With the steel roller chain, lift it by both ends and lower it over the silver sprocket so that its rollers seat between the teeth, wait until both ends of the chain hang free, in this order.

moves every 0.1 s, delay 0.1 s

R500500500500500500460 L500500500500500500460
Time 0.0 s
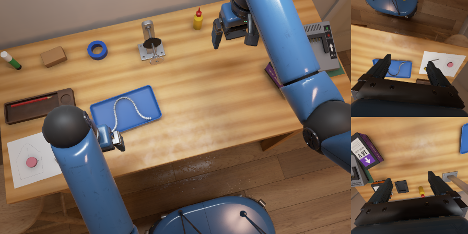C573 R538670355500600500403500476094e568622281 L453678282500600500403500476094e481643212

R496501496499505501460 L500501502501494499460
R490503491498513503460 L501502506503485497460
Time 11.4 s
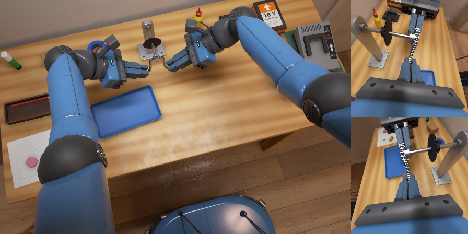C573 R495688344424562481476500597006e565613291 L478687341576562519524500403006e459612265

hold
hold
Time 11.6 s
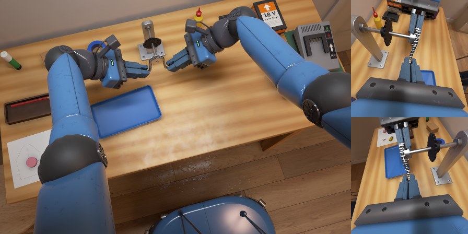C573 R495688345424562481476500597006e565613291 L478687341576562519524500403006e459612265

hold
hold
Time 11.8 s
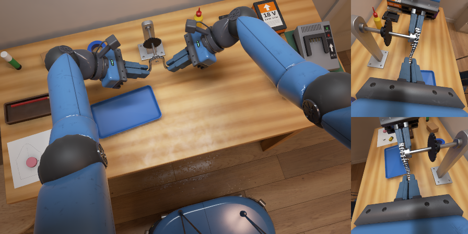C573 R495688344424562481476500597006e565613291 L478687341576562519524500403006e459612265

hold
hold
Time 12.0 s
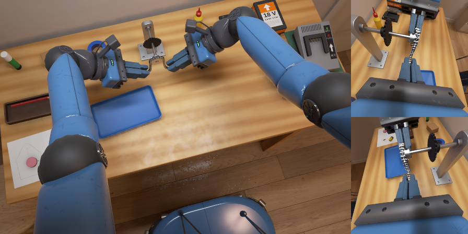C573 R495688344424562481476500597006e565613291 L478687341576562519524500403006e459612265

hold
hold
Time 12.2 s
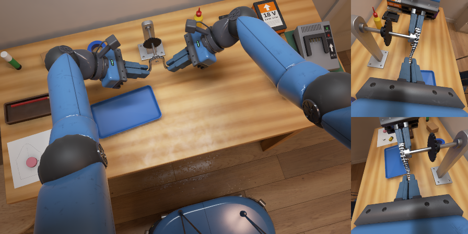C573 R495688345424562481476500597006e565613291 L478687341576562519524500403006e459612265

hold
hold
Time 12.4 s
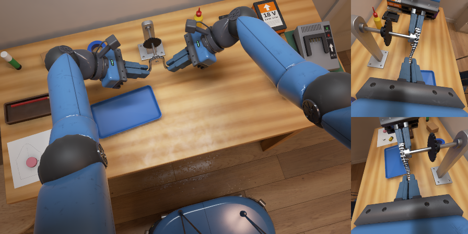C573 R495688344424562481476500597006e565613291 L478687341576562519524500403006e459612265

hold
hold
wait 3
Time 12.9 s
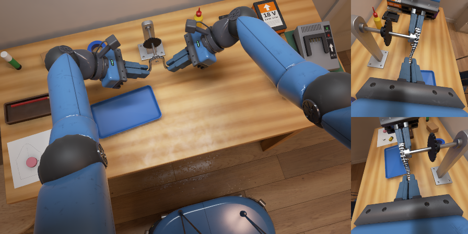C573 R495688345424562481476500597006e565613291 L478687341576562519524500403006e459612265

hold
hold
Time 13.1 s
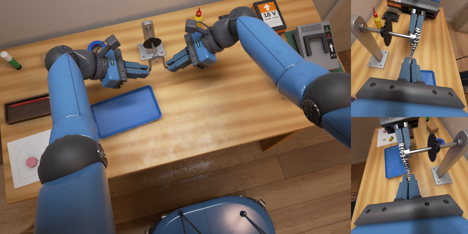C573 R495688344424562481476500597006e565613291 L478687341576562519524500403006e459612265

hold
hold
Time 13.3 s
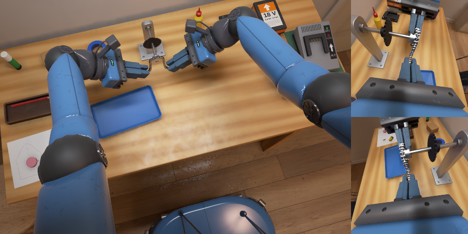C573 R495688344424562481476500597006e565613291 L478687341576562519524500403006e459612265

hold
hold
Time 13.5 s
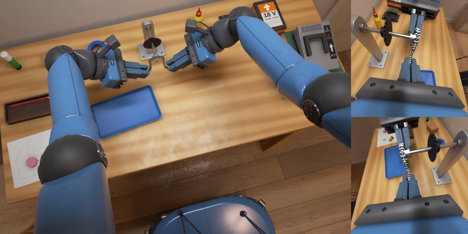C573 R495688345424562481476500597006e565613291 L478687341576562519524500403006e459612265

hold
R500500500500500500520 L500499500500500500520
